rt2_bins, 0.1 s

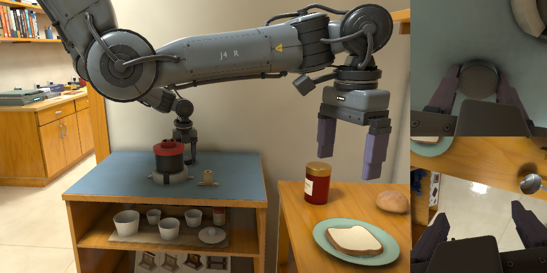R 538 -384 1108, 0 0 -100, 0 -100 0, 94. L 450 352 868, 0 0 -100, -99 13 0, 56. Base. Camera 155 -770 1298, 31 91 -28, 95 -33 -2

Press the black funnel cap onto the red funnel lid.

0 128 128 128 128 128 128 0 128 127 139 126 128 128 134 128 128 128
